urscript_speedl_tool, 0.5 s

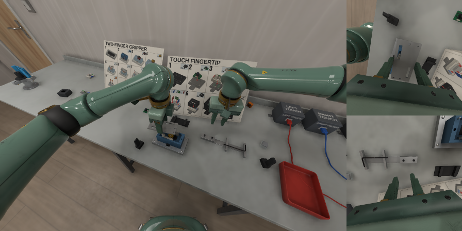R 194 400 322, 0 100 0, -99 0 17, 31. L -44 387 297, 0 100 0, 25 0 97, 55. Base. Head 0 48. Camera 504, 0 75 67, 100 0 0

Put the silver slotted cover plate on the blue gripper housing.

speedl(in_tool([0.000, 0.000, 0.000, 0.00, 0.00, 0.00]), a=5) # right
rq_move(183) # right
speedl(in_tool([-0.056, -0.007, 0.031, 0.00, 0.00, 0.22]), a=5) # left
rq_move(150) # left
set_base([0.000, 0.000, 0.000])
set_head([0.00, 0.00])
